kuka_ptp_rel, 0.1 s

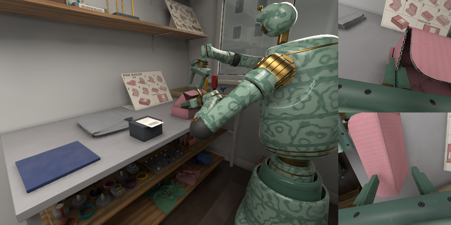R joints 114 9 -83 90 118 -118 30, 560 10 200, 35 -2 -94, 94 -1 35, 68. L joints 53 36 -65 127 12 -98 103, 572 129 89, 95 -1 -30, -1 -100 2, 2. Torso joints 202. Base. Camera 9 909 338, 63 -72 -30, -76 -65 -2

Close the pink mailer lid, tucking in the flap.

L: GRIP(0.0)
